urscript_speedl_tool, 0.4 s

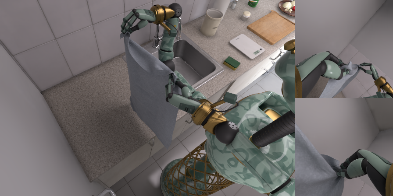R -54 426 528, -75 56 -35, -51 -83 -23, 0, tips 12 31 105, 17 41 105, 4 40 106. L 96 417 322, -14 4 99, 99 -2 15, 0, tips 14 -40 102, 19 -45 106, 4 -31 101. Camera 1867, 4 85 52, 100 -5 0

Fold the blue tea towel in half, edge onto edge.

speedl(in_tool([0.000, 0.013, -0.012, -0.04, -0.01, -0.01]), a=5) # right
rq_move(255) # right
set_thumb([0.000, 0.000, 0.000]) # right
set_index([0.000, 0.000, 0.000]) # right
set_middle([0.000, 0.000, 0.000]) # right
speedl(in_tool([0.017, 0.003, -0.003, 0.02, 0.02, 0.00]), a=5) # left
rq_move(255) # left
set_thumb([0.000, 0.000, 0.000]) # left
set_index([0.000, 0.000, 0.000]) # left
set_middle([0.000, 0.000, 0.000]) # left
